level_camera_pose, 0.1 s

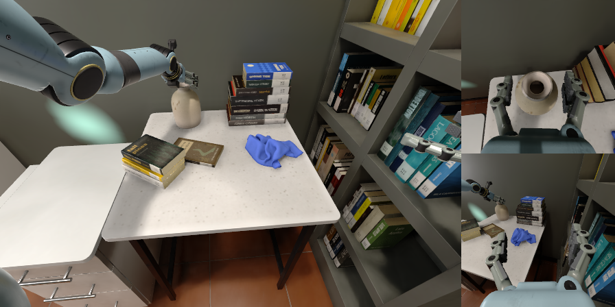R 368 212 314, -34 7 94, 94 -5 35, 104. L -187 316 788, 4 62 79, 100 0 -6, 88. Head 40 41. Camera 1243, 0 66 75, 100 0 0
R592553328466507594594495535104 L453579447504562579600500494088 E500500

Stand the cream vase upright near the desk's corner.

L454581448504562579600501494088
